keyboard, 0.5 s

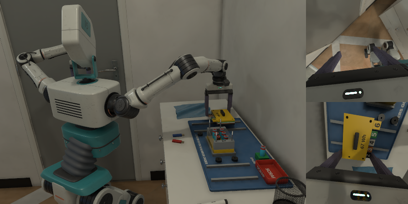R 317 552 1192, 0 100 0, -100 0 -1, 105. L -487 453 1522, 0 100 0, 86 0 -52, 128. Base. Camera 610, -2 37 93, 100 6 0

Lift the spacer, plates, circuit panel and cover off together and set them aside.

R> f27 x9
